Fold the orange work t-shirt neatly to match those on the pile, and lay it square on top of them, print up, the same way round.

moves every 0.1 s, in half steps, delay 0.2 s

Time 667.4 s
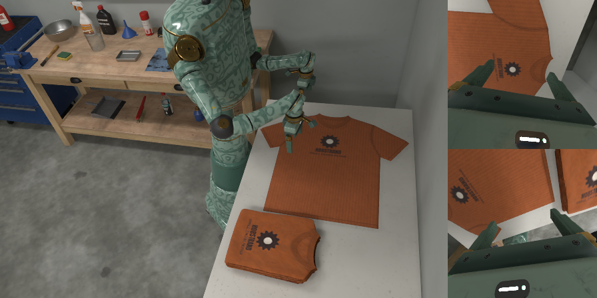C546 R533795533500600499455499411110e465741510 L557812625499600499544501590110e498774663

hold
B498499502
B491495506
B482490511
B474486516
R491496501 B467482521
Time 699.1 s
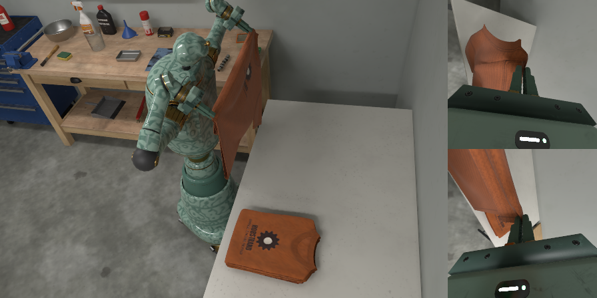C546 R455743527571567480564426482004e394744481 L498743677571567480564426481006e464751744

hold
hold
hold
hold
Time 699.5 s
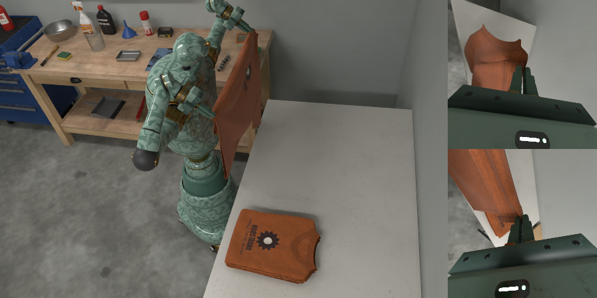C546 R455743527571567479564426482004e394744481 L498743677571567480564426481006e464751744

hold
hold
hold
hold
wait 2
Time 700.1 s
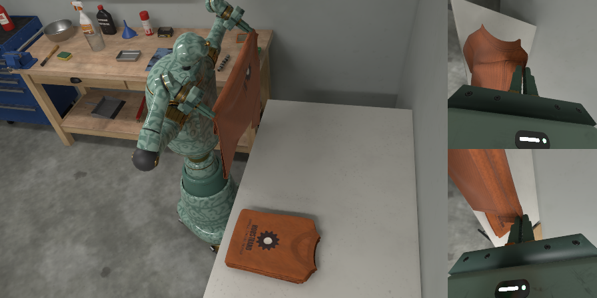C546 R456743527571567479564426482004e394744481 L498743677571567480564426481006e464751744

hold
hold
R510512497502500505500 L507512498502500507500
R519524494504500512500 L517526496503500514500
R526534493504500517500 L526534493504500517500
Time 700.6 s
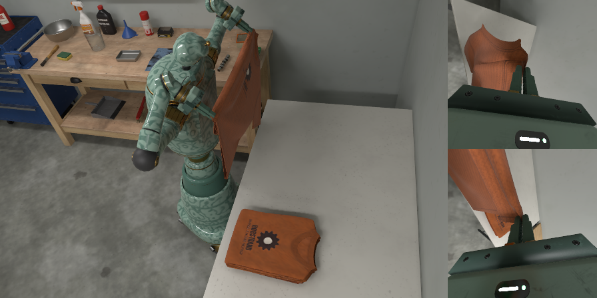C546 R456743527571567479564426482004e394744481 L498743677571567480564426481006e464751744

R529538491504500517500 L531536492506500517500
R531538490504500517500 L531538490506500517500e524504494
R534540489504500517500 L534540489504500517500
R538544489503500514500 L541544487503500514500
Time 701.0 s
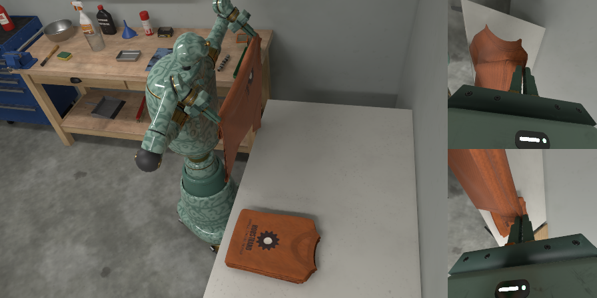C546 R461749525563575482572434480004e397745480 L503750675563576482573434479006e466751744

R543546488504500512500 L543546488504500512500
R543546486505500510500 L543546486505500510500
R546548485505500510500 L546546485503500510500
R549548484502500511500 L551548485502500511500
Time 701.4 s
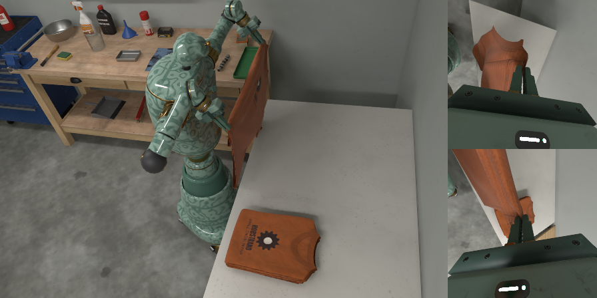C546 R469759523554582484579443478004e402747479 L512759673554583484580444477006e471752742

R551548485504500512500 L552550485504500512500
R552550485504500512500 L552552485504500512500
R553552483504500512500 L552552485504500512500
R553552483504500512500 L552552485504500512500
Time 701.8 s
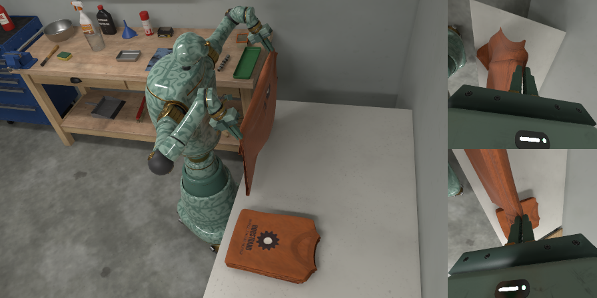C546 R480770520546588487584452476004e408749479 L523770670546588486584452475005e476753739

R555552484503500510500 L553552483503500510500
R555552484501500509500 L553552483504500508495
R552552485502500507500 L552550485502500507500
R552550485504500508500 L552550485502500507500
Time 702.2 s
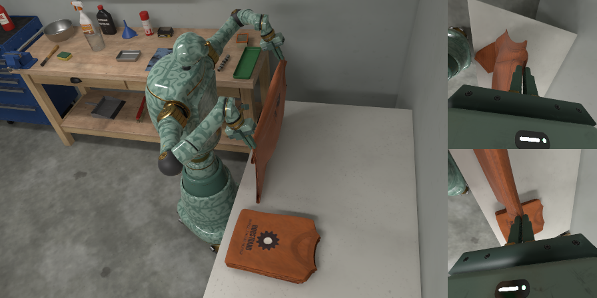C546 R492781516538592489588460475004e417752479 L534782666537592489589461474005e484753735

R551550485504500508500 L552550485502500507500
R551550485502500507500 L551550485502500507500
R549548484502500507500 L548548486502500507500e533502469
R548544486502500505500 L548544486502500507500
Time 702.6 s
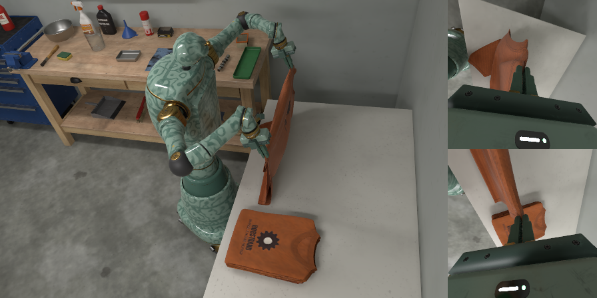C546 R503793513532594491591467474004e426755480 L546793663531595490591467474004e491755729

R545542487502500505500 L545542487502500505500
R543540488502500505500 L543540488502500505500
R540538489502500505500 L540538489502500505500
R536534490500500504500 L536534490502500505500
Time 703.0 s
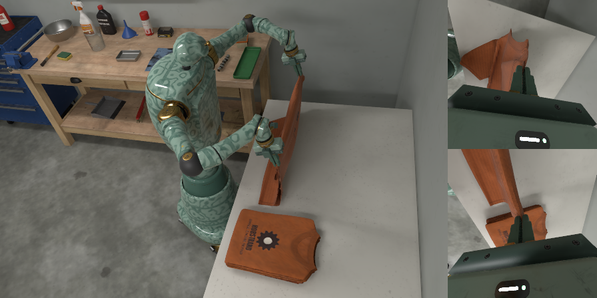C546 R514804510526596493593473474004e435759483 L556804660526596492592473473004e498757722

R531530490500500504500 L531530490502500505500
R529526491500500504500 L529526491
R524524492 L524524492501500503500
R514514497501502503500 L514512497
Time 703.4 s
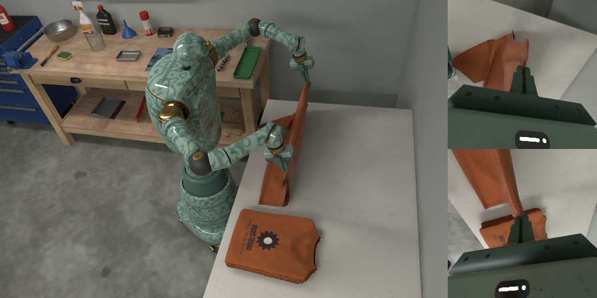C546 R522812508522597494594477474004e442762486 L564812658521597493594478473004e504759715

hold
R498496499500500500500 L497498501500500500500
L497498501
hold
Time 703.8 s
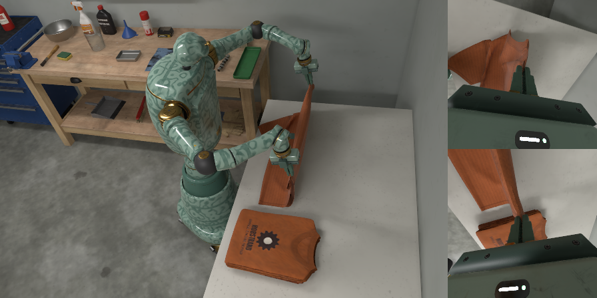C546 R526815507520598494594479473004e446764488 L568815657520598494594479473004e506761712

hold
R497500501
hold
L497496501
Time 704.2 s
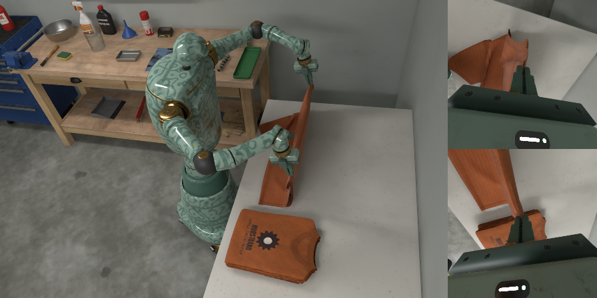C546 R526815507520598494594479473004e446764488 L568815657520598494594479473004e506761712

hold
hold
hold
hold
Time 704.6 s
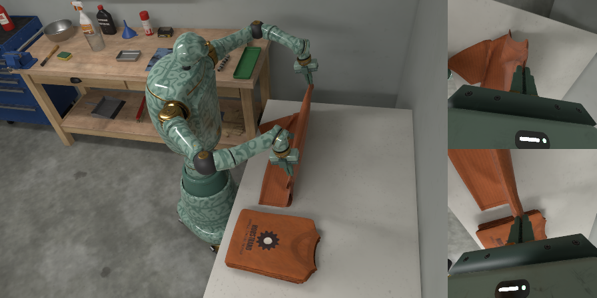C546 R525815507520598494594479473004e445764488 L568815657520598494594479472004e506761712

hold
R497498501
R497498503 L497498503 B502499500
R494498504 L493498506 B503499500
R492500505 L491500507 B505498500
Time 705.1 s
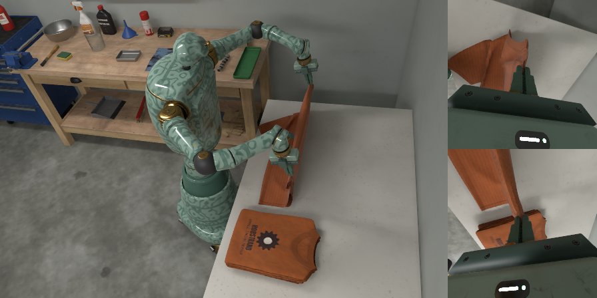C546 R525815507520598494594479473004e445764488 L568815657520598494594479473004e506761712

R488500508 L488500508 B506497500
R485498512 L486498510 B508496500
R483498511 L485498512 B509496500
R482498513 L484498515 B510496500
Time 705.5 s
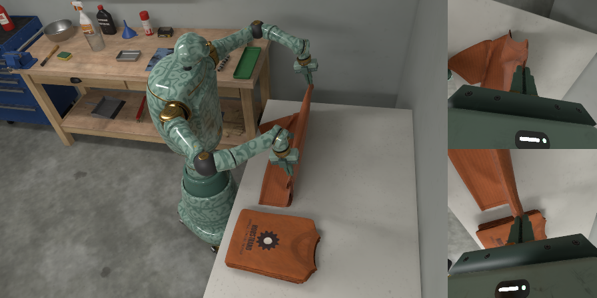C546 R525815507521598494594479473004e446764486 L568815657520598494594479473004e506761713

R481500516 L481500516 B511495501
R477498517 L479500518 B512495501
R475498516 L476498519 B513494500
R476500519 L476498519 B513494500
